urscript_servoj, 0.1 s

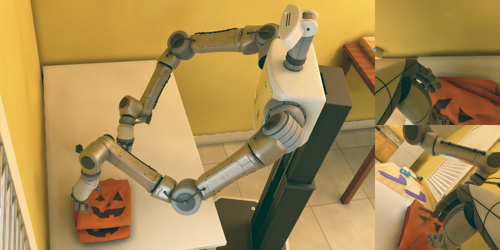R joints 62 31 -100 75 20 28 37, 606 89 907, 8 57 -82, -5 82 56, 32, tips 15 26 134, 24 75 135, 7 75 135, -11 76 132. L joints 40 22 -18 77 22 -105 75, 703 286 938, -24 -36 -90, -52 -74 43, 54, tips 13 -16 134, 25 -86 135, 6 -86 135, -11 -87 132. Torso joints 842. Base. Camera 473 1230 2365, -6 -69 -72, -99 -5 12
servoj([1.0792, 0.5395, -1.7388, 1.3140, 0.3480, 0.4872, 0.6424]) # right
rq_move(175) # right
set_thumb([0.015, 0.026, 0.134]) # right
set_index([0.024, 0.075, 0.135]) # right
set_middle([0.007, 0.075, 0.135]) # right
set_ring([-0.011, 0.076, 0.132]) # right
servoj([0.7011, 0.3863, -0.3057, 1.3475, 0.3823, -1.8339, 1.3160]) # left
rq_move(122) # left
set_thumb([0.013, -0.016, 0.134]) # left
set_index([0.025, -0.086, 0.135]) # left
set_middle([0.006, -0.086, 0.135]) # left
set_ring([-0.011, -0.087, 0.132]) # left
set_torso([0.842])
set_base([0.000, 0.000, 0.0000])

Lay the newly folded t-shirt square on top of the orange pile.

servoj([1.0783, 0.5382, -1.7391, 1.3120, 0.3480, 0.4876, 0.6416]) # right
rq_move(176) # right
set_thumb([0.014, 0.026, 0.134]) # right
servoj([0.6677, 0.3894, -0.2617, 1.3843, 0.3720, -1.8885, 1.4452]) # left
rq_move(121) # left
set_ring([-0.011, -0.086, 0.131]) # left
set_torso([0.843])
